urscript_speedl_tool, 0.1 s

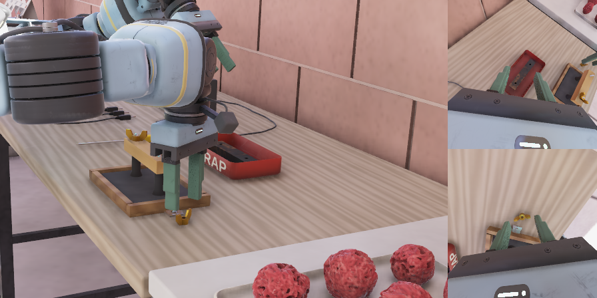R -45 371 1027, 0 100 0, -52 0 -85, 50. L 2 231 1396, 58 71 -40, -57 0 -82, 50. Base. Camera 415, 1 28 96, 100 -4 0

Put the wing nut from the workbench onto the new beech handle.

speedl(in_tool([0.007, 0.007, 0.061, 0.00, 0.00, 0.00]), a=5) # right
rq_move(140) # right
speedl(in_tool([0.000, 0.000, 0.000, 0.00, 0.00, 0.00]), a=5) # left
rq_move(138) # left
set_base([0.000, 0.000, 0.00])
